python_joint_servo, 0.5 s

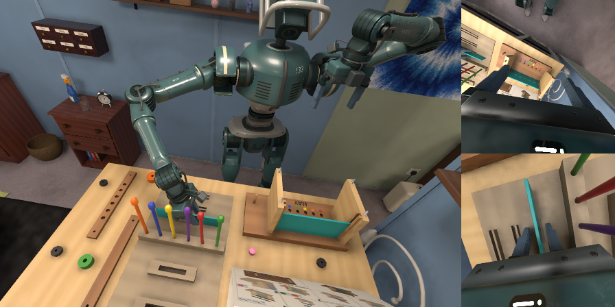R joints 72 66 -91 89 -78 59 -59, 479 -329 46, 11 36 -93, 96 -26 1, 30. L joints 139 31 -101 105 134 -94 72, 341 91 416, 0 0 -100, 0 100 0, 110. Torso joints 505. Base. Camera 858 -318 719, -71 15 -69, 13 99 9
right.servo_j([1.252, 1.144, -1.592, 1.548, -1.362, 1.025, -1.023])
right.gripper.move(0.030)
left.servo_j([2.431, 0.534, -1.767, 1.832, 2.341, -1.643, 1.254])
left.gripper.move(0.110)
torso.move(0.505)
base.move(0.000, 0.000, 0.000)

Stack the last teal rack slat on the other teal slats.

right.servo_j([1.253, 1.144, -1.591, 1.547, -1.362, 1.027, -1.024])
right.gripper.move(0.000)
